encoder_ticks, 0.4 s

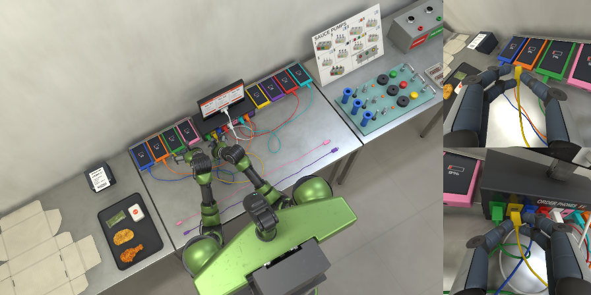R joints -15 12 109 15 -70 79, 683 -94 822, 83 -22 -51, -5 -94 33, 11, tips 0 -15 146, 12 18 146, -12 9 144. L joints -23 21 116 -14 -88 104, 651 131 923, 63 59 -51, 45 -81 -39, 8, tips 0 13 146, 12 -18 146, -12 -7 142. Torso joints 434. Base. Camera -215 157 2608, 42 -13 -90, -47 -88 -10
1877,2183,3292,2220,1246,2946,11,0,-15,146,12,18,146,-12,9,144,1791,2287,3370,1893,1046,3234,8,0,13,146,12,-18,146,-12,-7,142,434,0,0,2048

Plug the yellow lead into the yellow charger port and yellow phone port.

1881,2190,3281,2224,1250,2943,0,0,0,141,12,17,146,-12,-20,124,1792,2288,3368,1894,1047,3234,0,0,0,141,12,-19,146,-12,20,123,434,0,0,2048
